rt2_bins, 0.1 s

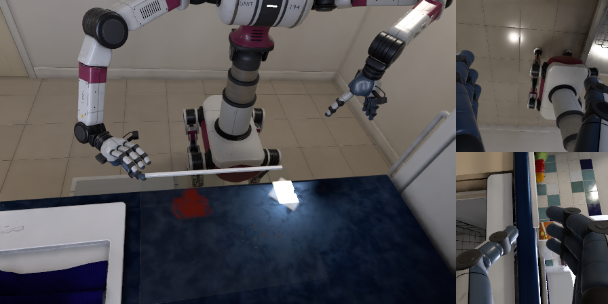R 558 -435 906, 74 68 0, 0 0 100, 34, tips 0 -26 145, 23 25 146, 0 25 146, -23 25 146. L 458 249 1032, 0 0 -100, 0 -100 0, 126, tips 0 76 145, 23 -74 147, 0 -74 147, -23 -74 147. Camera 1125 -374 1625, -64 22 -74, 18 97 14

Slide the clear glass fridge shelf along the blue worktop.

0 134 135 130 128 128 128 199 128 132 128 128 125 128 128 125 128 128 125 128 128 128 128 128 128 128 0 128 128 128 128 128 128 128 128 128 128 128 128
